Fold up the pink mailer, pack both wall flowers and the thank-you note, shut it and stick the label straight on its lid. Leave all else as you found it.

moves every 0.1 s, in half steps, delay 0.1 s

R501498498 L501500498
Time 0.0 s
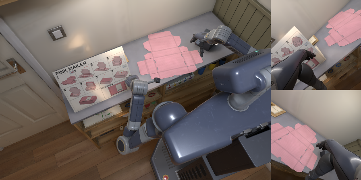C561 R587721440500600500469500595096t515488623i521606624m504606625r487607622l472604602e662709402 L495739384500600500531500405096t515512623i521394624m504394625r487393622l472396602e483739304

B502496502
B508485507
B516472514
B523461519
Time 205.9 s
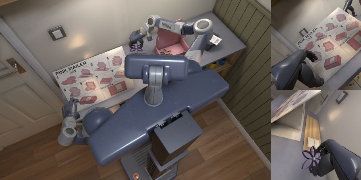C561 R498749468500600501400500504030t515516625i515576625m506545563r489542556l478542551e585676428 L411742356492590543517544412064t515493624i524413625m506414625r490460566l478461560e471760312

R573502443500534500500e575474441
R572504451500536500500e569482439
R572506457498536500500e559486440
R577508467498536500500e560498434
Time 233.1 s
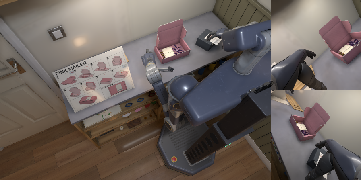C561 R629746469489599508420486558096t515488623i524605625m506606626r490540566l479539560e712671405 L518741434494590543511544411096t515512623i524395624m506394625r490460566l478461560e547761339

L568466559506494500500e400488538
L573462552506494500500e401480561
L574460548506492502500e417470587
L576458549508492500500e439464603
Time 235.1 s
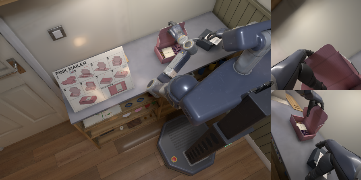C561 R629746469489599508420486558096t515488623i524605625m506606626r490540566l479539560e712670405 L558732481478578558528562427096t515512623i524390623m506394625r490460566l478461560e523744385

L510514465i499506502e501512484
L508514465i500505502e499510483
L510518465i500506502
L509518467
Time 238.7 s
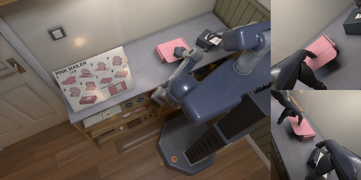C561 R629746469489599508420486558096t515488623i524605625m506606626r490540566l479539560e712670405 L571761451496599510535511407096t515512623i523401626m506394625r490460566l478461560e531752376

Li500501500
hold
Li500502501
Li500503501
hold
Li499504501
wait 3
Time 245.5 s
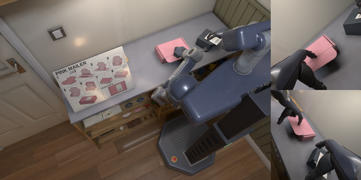C561 R629746469488599508420486558096t515488623i524605625m506606626r490540566l479539560e704725396 L571761451496599510535511407096t515512623i523403626m506394625r490460566l478461560e531752376

R449504519496512493500t500512502i500488501m500489500e472516569
R420506533493516490500t500511501m500489500 Li500501500
R410506539493518490500t500510500m501496500 Li501500500
R410504537493520490500t499502500i500501499m501496500 Li500499500
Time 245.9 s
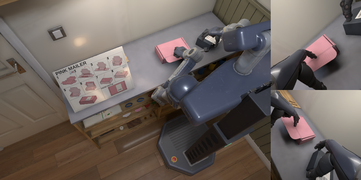C561 R617747474494600504424493565079t516499625i524592626m506595626r490540566l479539560e697730409 L571761451496599510535511407096t515512623i523404627m506394625r490460566l478461560e531752376

R413504535493520490500t499501500m501500500 Li500500501
R413504535492520491500t500508500i500496500m500494499r500500499l500500499 Li500499499
R410504537492520491500t500500499i500499500m500498500r500501500e423468595 Li500498499
R410506539492518491500t501507500i500496500m499495500r500500499e415464586
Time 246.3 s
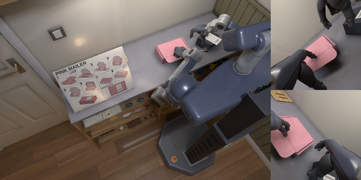C561 R601749481501600498433502575076t515502625i524593626m507593625r490540566l479539560e684725434 L571761451496599510535511407096t515512623i523404627m506394625r490460566l478461560e531752376

R410506539491518493500t500497500i500500499m500500501r500500501e409468572
R410506530491518493500l500500501
R409510520491518493500i500501500m500501500
R409514505495516496500
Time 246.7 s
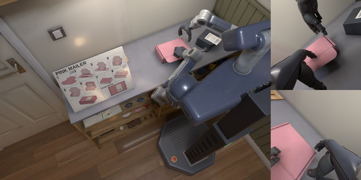C561 R579751490508599489446514583072t515504625i524590625m507590626r490540566l479539559e664718450 L571761451496599510535510407096t515512623i523402626m506394625r490460566l478461560e531752376

R411518485498514499500 Li500500501
R425524472500512500500e435500509
R451532474e460506501 Li500501500
R476536483502504501500e480512496
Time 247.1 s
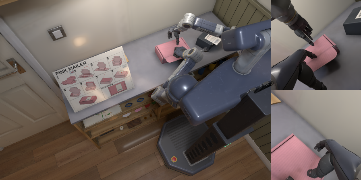C561 R562755488508599485455517588073t515503625i524591626m506590626r490540567l478539560e646716455 L570761451496599510535510407096t515512623i523402627m506394625r490460566l478461560e531752376

R491536489 Li500499499
R500528494 L505500489i500495498
R502514494 L513498468498500499500i501493497e500502494
L520496452496500499500i501491497
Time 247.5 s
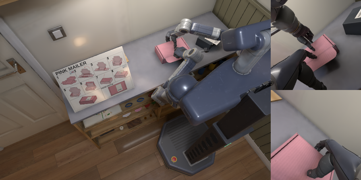C561 R559762486507599486456516589073t515502625i524591626m506590626r490540567l478539560e644719454 L571761450496599509535510407096t515512623i523404627m506394625r490460566l478461560e531752376

L519496447496500499500i501491497
L517504455496502499500
L512522472
L506536485498500499500
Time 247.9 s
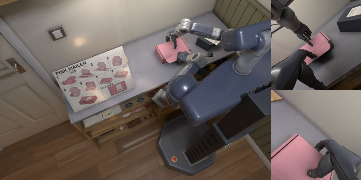C561 R559762485507599485456516589073t515503625i524591626m506590626r490540567l478539560e643719454 L575761440497600507535508407096t515512623i524399626m506394625r490460566l478461560e532754372

L502546492
Rt501501500 L501554496m501504502
L501560498
R500506500497498497500t501502500 L498548501m501504502
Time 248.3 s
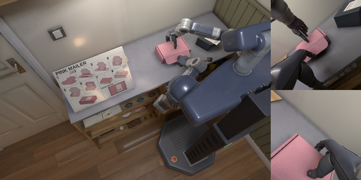C561 R559762485507599485457516589073t515502624i524591626m506590626r490540567l478539560e643719454 L576770439497600508535508407096t515512623i524399626m506394625r490460566l478461560e533757365

R499500502486498492500 L493520509
R499496504478500490500 L495504509m500498500
R496490507474500488500
R495490505475500487500 L496498505m499496500
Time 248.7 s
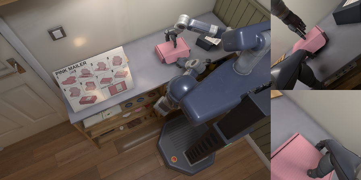C561 R559762486513595473458530585073t515503624i524592625m506591626r490540567l478539560e639717455 L576774440497600508535508407096t515512623i524399626m507398626r490460566l478461560e534758362

R495490505477500487500t500499500i500498500 L493492509m499495499
R497490503476500489500i500497500 L492486512m499494499
R497492503474500488500 L494482515m500492498
R497492503473500486500i500494501 L494480515m500490498
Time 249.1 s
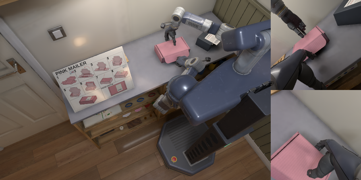C561 R558760487521588458461547579076t515503624i524594625m506593625r490540567l478539560e630711456 L575773441497600506535507406096t515512623i524399626m506400627r490460566l478461560e533757364

R495492505473498486500m500497500 L491478516m500488498e490488528
R496494501476498489500i500492501m500496500 L491476516i500494498m500487498e490488528
Rm500495500 L491474518i500492497m501486497e492488527
Ri500490501m500494500 L491474516i500491497m501485497e493490525
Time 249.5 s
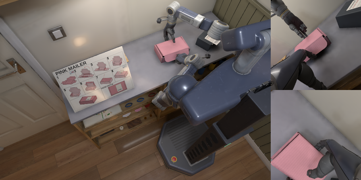C561 R557758489529576442466565568076t515503624i524594625m506593625r490540567l478539560e616703455 L574768444498600506535506406096t515512623i523399626m506399627r490460566l478461560e532755369

L494476515m501486496
Ri500492500 L496478515i500497499m500488497
Rm500497499 L494480513i500501500m500490497
L492482514
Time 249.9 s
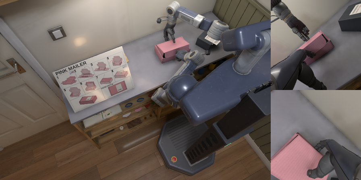C561 R558758489529576442466565568073t515503624i524591625m506590625r490540567l478539560e615703455 L573764446497600506535507406096t515512623i523392623m507391625r490460566l478461560e531753374

Ri500493500 L491486518m500493498
L491490518m500495498
Ri500493501 Lm500496498
Rm500499501 Lm500497499
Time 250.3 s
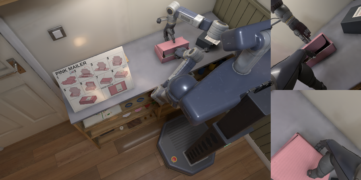C561 R557758489529576442466565568072t515503624i524591625m506589625r490540567l478539560e615703455 L572761450497600506535507406096t515512623i523394624m507390624r490460566l478461560e531752377

Lm500498499
hold
Rm501500500 Lm500498499
Lm499498500
Lm499499500
hold
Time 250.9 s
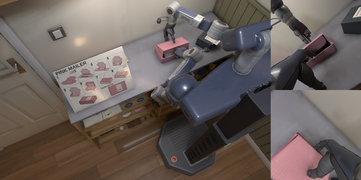C561 R558758489529576442466565568073t515503624i524591625m507590625r490540567l478539560e615703455 L572761450497600507535507406096t515512623i523394624m507392624r490460566l478461560e531752377

Ri499493500
Rm499500500 Lm500498500
Rm499501500
hold
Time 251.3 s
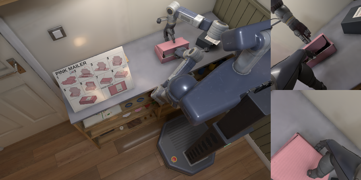C561 R558758489529576442466565568072t515503624i524590625m507590625r490540567l478539560e615703455 L572761450497600507535507406096t515512623i523394624m506394625r490460566l478461560e531752377

hold
hold
Ri500495501
hold
hold
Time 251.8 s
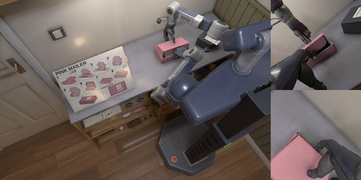C561 R557758489529576441466565568073t515503624i524590625m506591625r490540567l478539560e615703455 L572761450497600507535507406096t515512623i523394624m506394626r490460566l478461560e531752377

hold
Ri500493500
hold
hold
R504500493510500503500 Lm501496498
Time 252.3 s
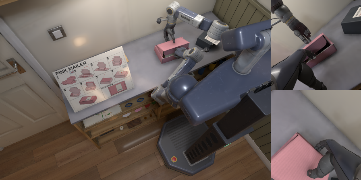C561 R558758489529576441466565568073t515503624i524591626m506591625r490540567l478539560e615703455 L572761450497600507535507406096t515512623i523394624m506394626r490460566l478461560e531752377

R505502491519500507500
R505504489523500513500
R505504489523500513500e557524506 L501498498
R505506489524500511500e549520504 L501488484m500495499
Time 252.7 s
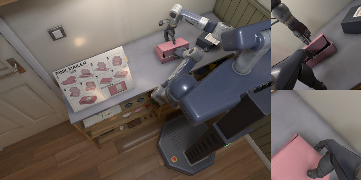C561 R558759488524585452462553576072t515502624i524589626m506591625r490540567l478539560e624708456 L572761450497600506535507406096t515512623i523394624m507395625r490460566l478461560e531752377

R503508490522500510500t499501500i499497500e542522499 L499478466m500494499
R502506492514500508500 L492466448
R502504494507500504500i499500500 L478456438500502500500m499500500
R504506495513500506500t499503500i500501500 L451460455500508500500m499503501
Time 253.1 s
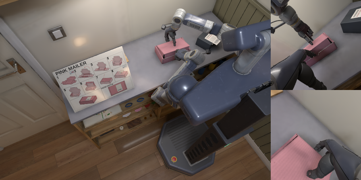C561 R558760487518591463459541582072t515501624i523586626m506591625r490540567l478539560e632712456 L571756441498600507535507406096t515512623i523394624m507390624r490460566l478461560e531753375

R505508491524500511500i500502500 L423470478500514500500
R505510489529500515500i501503500 L409478497500516500500m500503501
R505510491527500514500i501503500 L405484506499518502500
R504506495516500509500t500503501i501503500 L404486510499518502500e470500468
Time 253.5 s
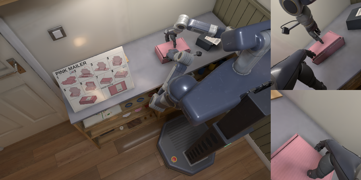C561 R558762486511597479457524587072t515503624i523588626m506591625r490540567l478539560e639716455 L554750437499600507525507403096t515512623i523394624m506393625r490460566l478461560e527755366

R503498497507500504500 L403484512500518500500
R504476499509498505500 L403484512500518500500
R510452503515496506500e526486505 L403486512500518500500
R529446502518494509500t500499500e545488502 L405484510502520501500
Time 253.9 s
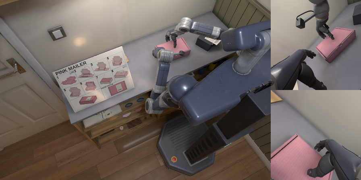C561 R559761486507599485456516588071t515505625i524591626m506591625r490540567l478539560e643718454 L535747440499600507513507401096t515512623i523394624m506394625r490460566l478461560e520755361

R550454500520494510500t500498499 L412486510502518501500
R571468498518496509500 L446490505500510500500
R584480497516498509500
R588486498516498509500e592522455 L501498498
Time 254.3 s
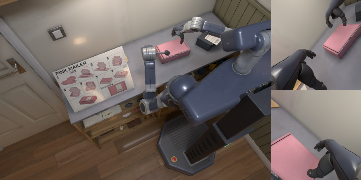C561 R568751487500600500452500588072t515504624i524591626m506591625r490540567l478539560e657718452 L518745442500600507500507400096t515512623i523394624m506394625r490460566l478461560e513752361

R588486498516498509500e591518449
R586486498516498509500e586520439
R586486498514498508500e582520430
R586484498514498508500e577518420
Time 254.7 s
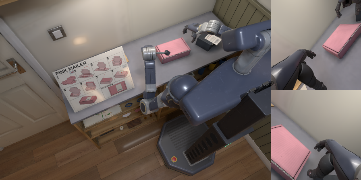C561 R589747488492599514451484586073t515503624i524591626m506591625r490540567l478539560e677723440 L518745442500600507501507400096t515512623i523394624m506394625r490460566l478461560e513752361

R580486498514498508500e567514419
R549492497509498505500
R517496499
R500500500500500500500
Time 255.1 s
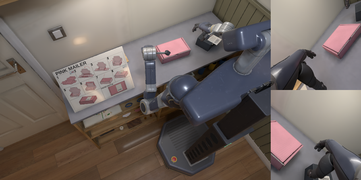C561 R603745488487597522451474583073t515503624i524591626m506591625r490540567l478539560e691726425 L518745442500600507501507400096t515512623i523394624m506394625r490460566l478461560e513752361

hold
hold
hold
hold
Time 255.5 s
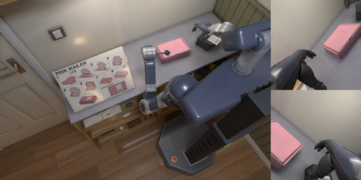C561 R603745488487597522451474583073t515503624i524591626m506591625r490540567l478539560e691726424 L518745442500600507501507400096t515512623i523394624m506394625r490460566l478461560e513752361

hold
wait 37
B499500498
B494500489
B486499473
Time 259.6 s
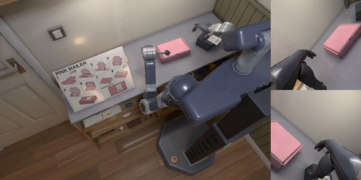C561 R603745488487597522451474584073t515503624i524591626m506591625r490540567l478539560e691726424 L518745442500600507500507400096t515512623i523394624m506394625r490460566l478461560e513752361

B477499457
B470499445
B466499437
B465499433
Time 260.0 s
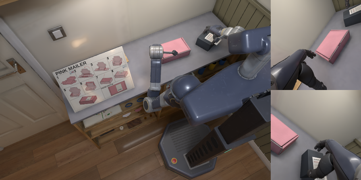C561 R624745478490597524462474589073t515503624i524591626m506591625r490540567l478539560e704726404 L534745444501600507489507401096t515512623i523394624m506394625r490460566l478461560e520752363

B466499434
B469499441
B474499452
B482499466
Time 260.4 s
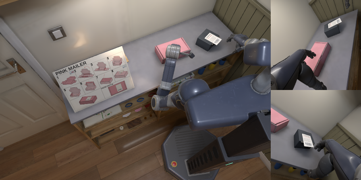C561 R655745458495597525480474594073t515503624i524591626m506591625r490540567l478539560e719726370 L560745441502600507469507405096t515512623i523394624m506394625r490460566l478461560e530752365

R496498500 B491500482
hold
L496502504500500500500
hold
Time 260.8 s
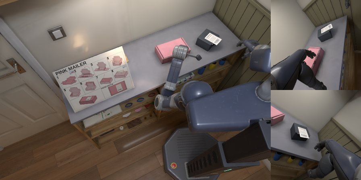C561 R665745449496597526486474596073t515503624i524591626m506591625r490540567l478539560e722726358 L569744439503600506463507407096t515512623i523394624m506394625r490460566l478461560e534752365

hold
hold
L499498494
hold
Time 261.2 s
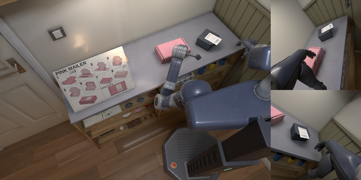C561 R664745450496597526486474596073t515503624i524591626m506591625r490540567l478539560e722726358 L568745439502600507463507407096t515512623i523394624m506394625r490460566l478461560e534752365

hold
hold
hold
hold
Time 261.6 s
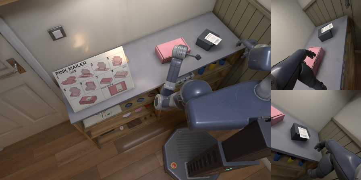C561 R664745450496597525486474596073t515503624i524591626m506591625r490540567l478539560e722726358 L568745439502600506463507407096t515512623i523394624m506394625r490460566l478461560e534752365

hold
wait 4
R495490507512490503500t500509500i500494500m500492500
R490480517523480506500t500513500i500489500m500488500
R490478521527476505500t500513500i500489500m500488500
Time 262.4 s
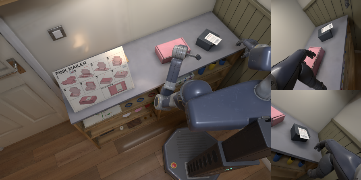C561 R664744451495596529483471594070t515504624i524590626m506589625r490540567l478539560e722727357 L568745439502600507463507407096t515512623i523394624m506394625r490460566l478461560e534752365

R490478523529474507500t500512500i500489500m500488500
R490480523527474509500t500510500i500488500m500488500
R490478523527474511500t500509500i500488500m500493500e521468490
R488478523526474513500t500502500i500494500m500495500e530446501
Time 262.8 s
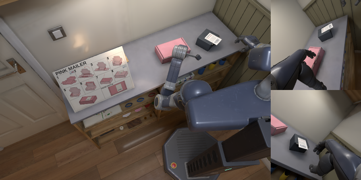C561 R661739457483587545468452582039t515520624i524575626m506573626r490540567l478539560e724726351 L568745439502600507463507407096t515512623i523394624m506394625r490460566l478461560e534752365

R488480521526476513500t500502500i500497500m500497500e542406520
R490482519521480512500i500497499m500498499r500500499e547354543
R496486519517486510500t501512497i499492498m500494498r500500498l501500498e529322567
R500484518515488510500t500502500i500498500m500498500r500500499l501500500
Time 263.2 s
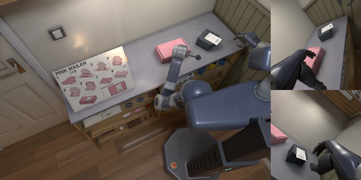C561 R658735462466576555460435565029t515524624i524568626m506568625r490540567l478539560e733706355 L568745439502600506463507407096t515512623i523394624m506394625r490460566l478461560e534752365

R494482517517484512500t501510498i499496499m500495499r500500498l500500498
R490478521520480516500t499496501i500504501m500503501r500500501l500500501
R489478525520476518500
R489478527522474518500
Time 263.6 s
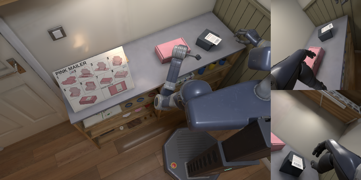C561 R657731467453565560460424551017t516532623i523563625m506564624r490540565l479539559e731682369 L568745439502600507463507407096t515512623i523394624m506394625r490460566l478461560e534752365

R490484519516480514500t500497501
R495494507507490507500
R498496498
hold
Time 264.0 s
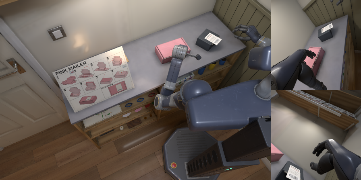C561 R655728471439553558461415537026t515526624i523567625m506568625r490540566l479539560e728682377 L568745439502600506463507407096t515512623i523394624m506394625r490460566l478461560e534752365

hold
hold
hold
hold
hold
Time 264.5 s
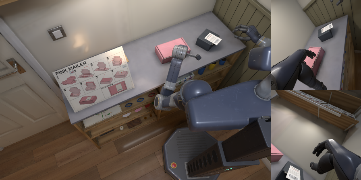C561 R655728471439553558462415537026t515526624i523567625m506568625r490540566l479539560e728682376 L568745439502600507463507407096t515512623i523394624m506394625r490460566l478461560e534752365

hold
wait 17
R492538503504500504500e492538517 Le502500502
R489576509507500507500e481578530
R487594511509500509500e475590529
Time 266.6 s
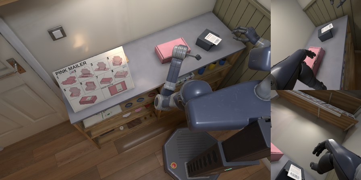C561 R654733472438551560463414535026t515526624i523567625m506568625r490540566l479539560e727685378 L568745439503600507463507407096t515512623i523394624m506394625r490460566l478461560e534752365

R487592509509500509500
R483590512509500507500
R480582516507500507500
R465556528505500506500
